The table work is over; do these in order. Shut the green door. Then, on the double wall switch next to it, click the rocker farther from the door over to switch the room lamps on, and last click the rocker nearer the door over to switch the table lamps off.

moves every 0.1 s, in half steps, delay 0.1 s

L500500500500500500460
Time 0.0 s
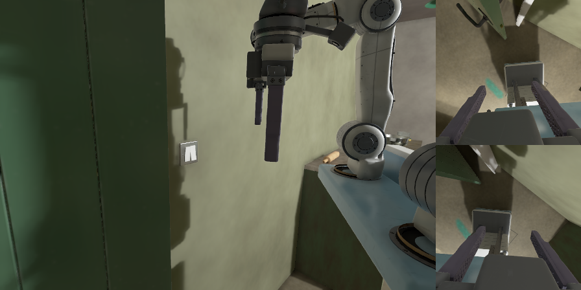C512 R533522437500600500521500598080e603448416 L520523336500600500521500598080e592448324

L492500495501500502460
L480502489504502507460
L455506478510504513460
L430508465515506521465
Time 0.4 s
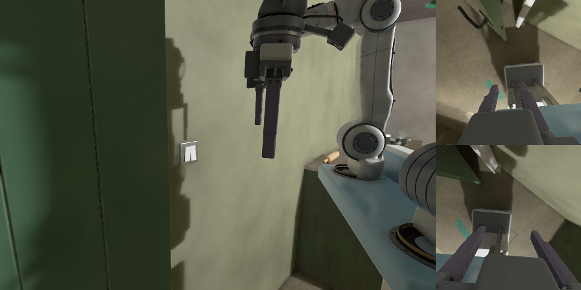C512 R533522437500600500521500598080e603448416 L518523335498600501522499598021e592448324

L404510452521506527500
L386510444525508534500
L375510446527508538500
L371510451526508540500
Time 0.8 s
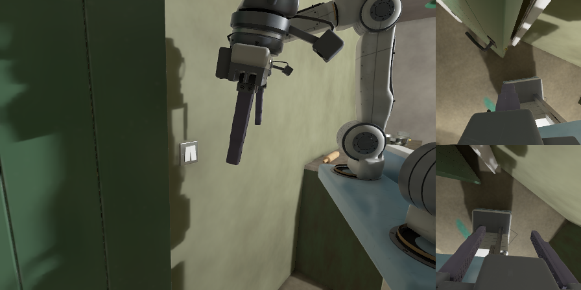C512 R533522437500600500521500598080e603448416 L503525328483598514526491596000e586448326

L369510463526508540500
L369510480525508539500
L380508501522506533500
L399506522518506527500
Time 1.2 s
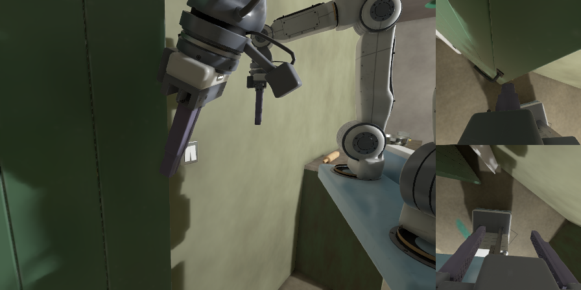C512 R533522437500600500521500598080e603448416 L481527322464588530534483593000e574449323

L425502538511504519500
L447502548508502514500
L457500558505502509500
L457500569505502509500
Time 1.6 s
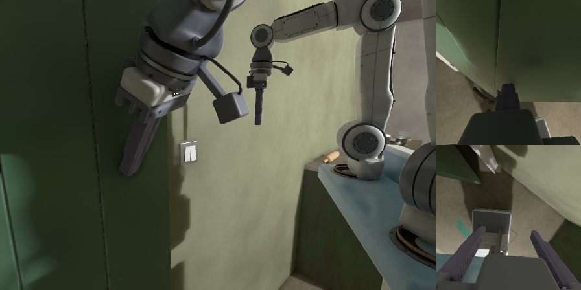C512 R533522437500600500521500598080e603448416 L469528327456582536538480590000e565450321

L449500583504502507500
L444500591505504509500
L440500596505504509500
R500500500500500500460 L434500597505504509500
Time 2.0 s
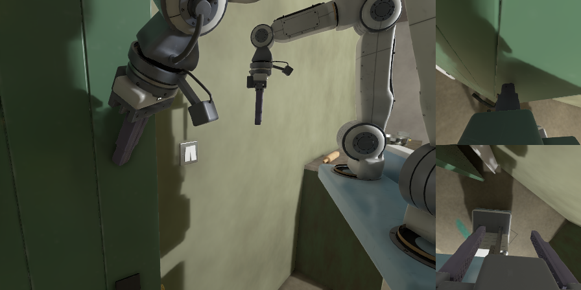C512 R533522437500600500521500598080e603448416 L460528341453579539540480589000e560452323

R490506503501502502460 L433500595505504509500
R476516507501508506460 L429500593505504509500
R452532517504514511460 L430500590505504509500
R429548526505522516462 L430500586505502509500
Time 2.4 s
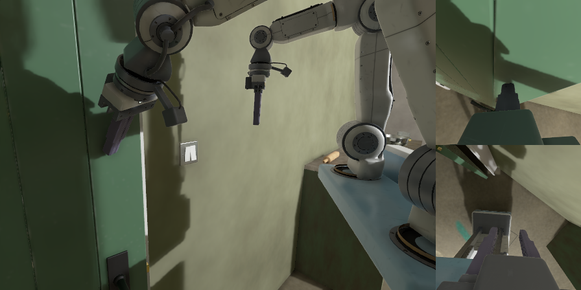C512 R531524438498600501523500597024e602448416 L449528357450576542543480588000e551455326

R408562533506528522500 L435500575505502509500
R396572540507532524500 L441500565505502509500
R392578545509534527500 L449498551504502507500
R393582547509534527500 L457498542503502505500
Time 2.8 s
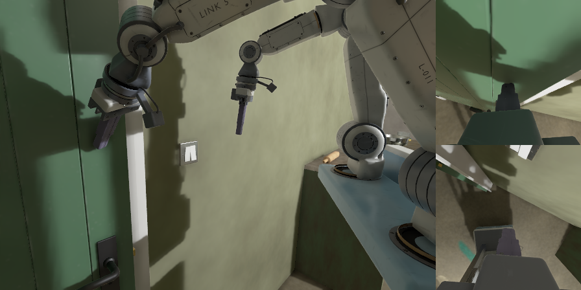C512 R516534443487599505538500592000e593449419 L438528369447572545545479587000e542459331

R394584549507534528500 L465500532
R397584549507534528500 L472500528502502503500
R401582549509534527500 L477500523
R407578548508530525500 L468500528505500504500
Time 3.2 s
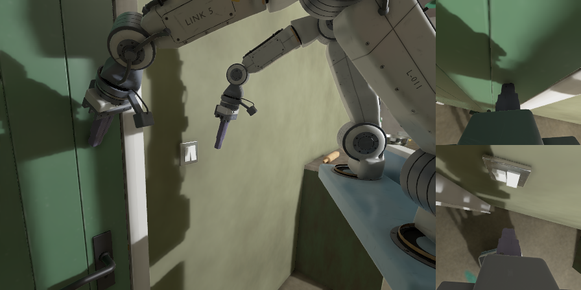C512 R499548451474596514556503583000e579452423 L434528373447571546547479586000e537463333

R422566541508526521500 L472500523
R442548532505518516500 L483500515
R466530520503512510500
R516486491498494497500 L500502500500500500510
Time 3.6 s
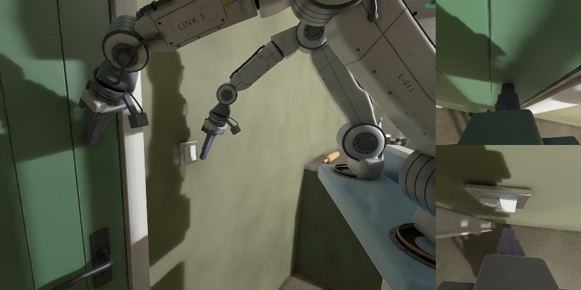C512 R486558458467592521566507574000e566458427 L431528376446570547547479586000e535465334

R527478486 L500502500500500500505
hold
L501500506
hold
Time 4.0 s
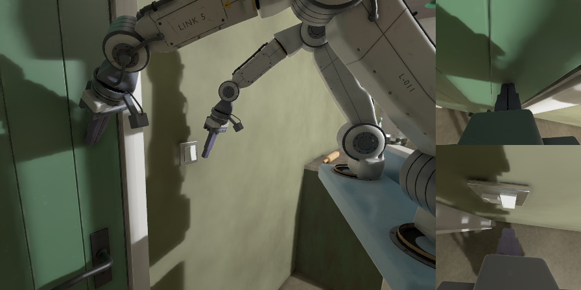C512 R489556456468593519564506576000e568457426 L431528376446570547547479586000e535465334

R497502502500502500500 L502500499
R482514508502506503500 L512500488
R465526516504510507500 L527502475497498499500
R462524522504508507500 L554500450496498498500
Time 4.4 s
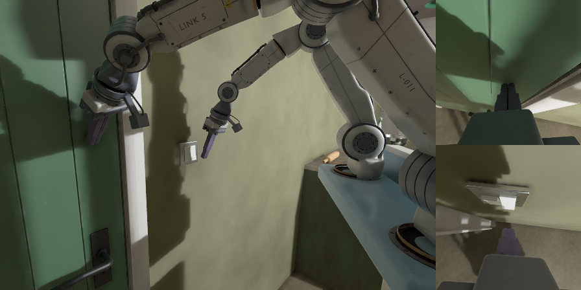C512 R488557457468592520565506575000e568457427 L432528376446570547547479586000e535464334

R464512526 L575500430494498494540
R471502526 L588498418494498494540
R473500525 L589500422494498494540
R475500524 L572502437494498494540
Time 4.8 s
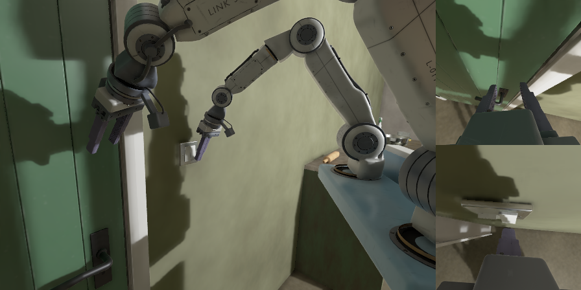C512 R482560461466591523567507574000e562460428 L444528364447572544545480587040e545458330

R477500523 L552502455
R481500518 L529500474
R487500513
R500500500
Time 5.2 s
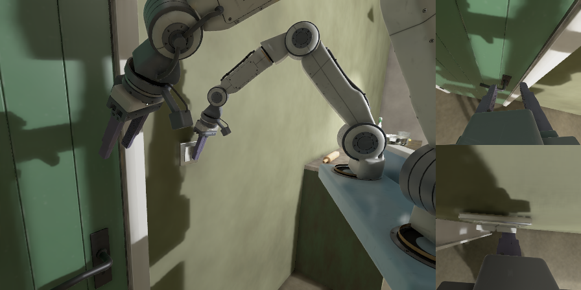C512 R480560463467592522567507574000e560462430 L452528357448574543544481588042e553454327

R511496484 L499502503
R512480465
R509462448
R491446450
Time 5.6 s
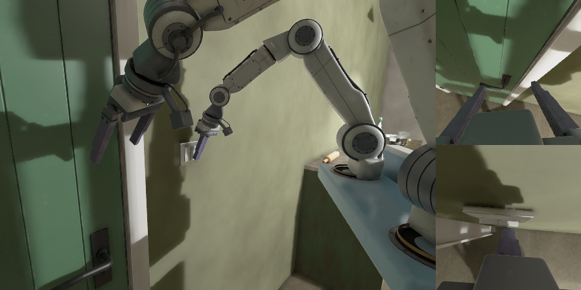C512 R481558460466591522567507574000e561461429 L452528357449574543544481587080e554454327

R481448460
R481462476 L500500500
hold
hold
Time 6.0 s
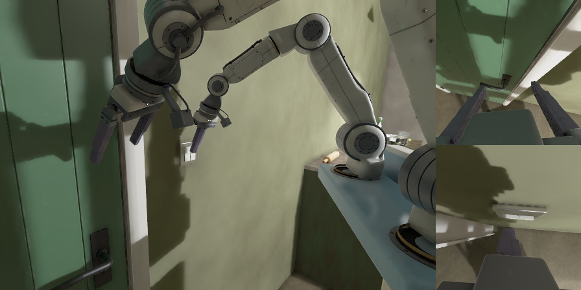C512 R478550454466591523567507574000e564459425 L452528357449574542544481588080e554454327

hold
hold
R492500507
R486500515
R480500521
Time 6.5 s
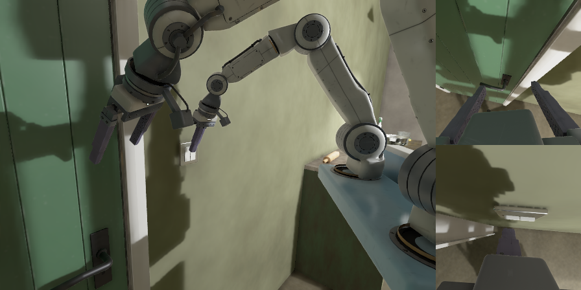C512 R478550454466591523567507574000e564459425 L452528357449574542544481588080e554454327

R478500522
R477500520
R479500519
R481500518
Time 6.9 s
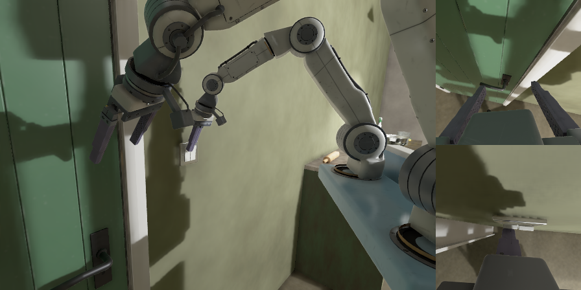C512 R475550457467592522567507574000e561460426 L453528357448574543544481588080e554454327

R483502515
hold
L498502501
hold
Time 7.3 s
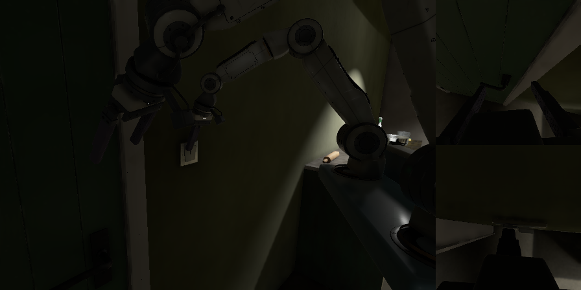C512 R474550457467592521567507574000e560461427 L453528357448574543544481587080e554454327

hold
R498502501502500503500
R513502487501500502500
R537502464500498500500
R561500443495498496540 L500498500
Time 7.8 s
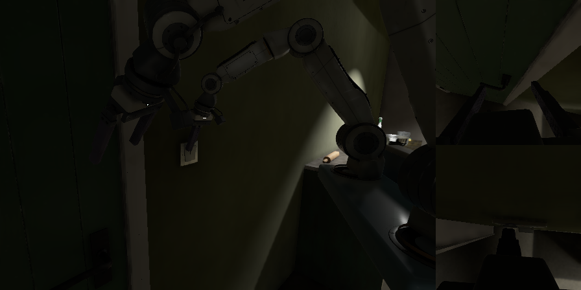C512 R475550457467592522567507574000e561461427 L452528357449575542544481587080e554454327

R572494430495496496540
R571496432494498494540
R560496444496498493540
R545498457497498495540
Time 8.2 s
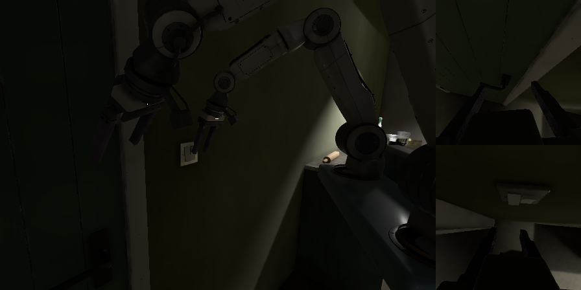C512 R486549446469593519566507575054e569456423 L452528357449575542544481588080e554454327

R525498476
R512500488
hold
hold
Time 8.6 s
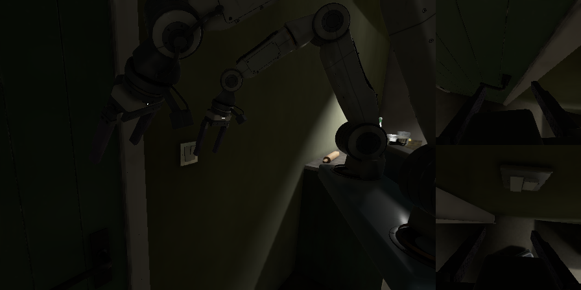C512 R491549442470594518566507575080e573454421 L452528357449574542544481588080e554454327

hold
hold
hold
hold
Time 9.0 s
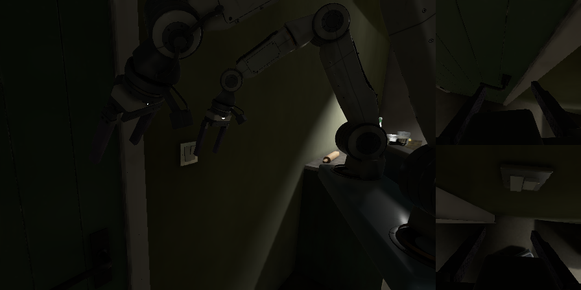C512 R491549441470594518566507575080e573454421 L452528357449574542544481588080e554454327

hold
hold
hold
hold
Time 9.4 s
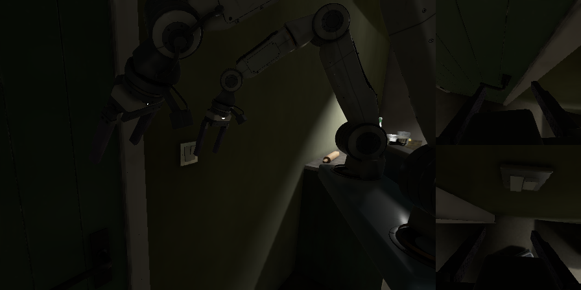C512 R491549442470594518566507575080e573454421 L452528357449574542544481588080e554454327

done
